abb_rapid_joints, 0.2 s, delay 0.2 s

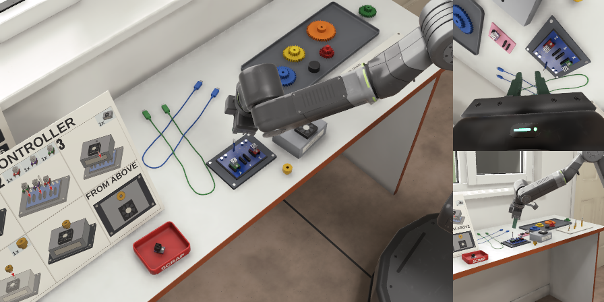R joints -41 46 71 -26 56 19, 625 303 835, 37 -17 -91, -51 78 -35, 27. Torso joints 305. Camera 64 1062 1980, 37 -47 -80, -79 -61 0
MoveAbsJ [-40.8,45.9,70.7,-26.5,55.9,19.0], vmax, fine, tool0;
g_MoveTo 26.7;
Set_torso [304.7];

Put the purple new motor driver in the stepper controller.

MoveAbsJ [-30.0,45.7,66.8,-9.9,63.3,38.5], vmax, fine, tool0;
